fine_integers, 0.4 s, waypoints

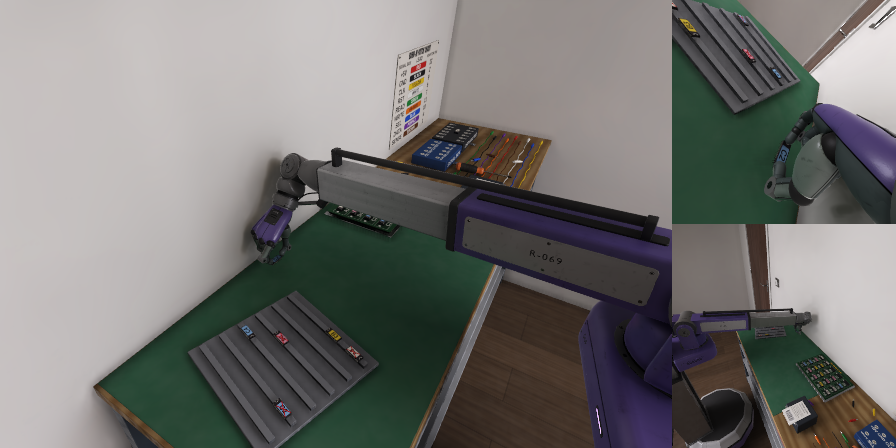R 792 -137 40, 3 1 -100, 19 98 1, 10, tips 18 26 105, 17 69 105, 7 32 70, -8 29 65, -17 31 57. Base. Camera 383 514 654, 30 -78 -55, -93 -37 2
79241,-13704,3972,2951,30950,175,1024,1763,2553,10488,1730,6916,10520,673,3238,7023,-758,2887,6463,-1686,3118,5720,0,0,0

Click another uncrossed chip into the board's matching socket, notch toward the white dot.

79340,-13799,3840,2974,30893,60,0,1664,3154,10189,1830,6216,10220,671,3237,7006,-858,2887,6263,-1686,3118,5620,-2,-8,-1
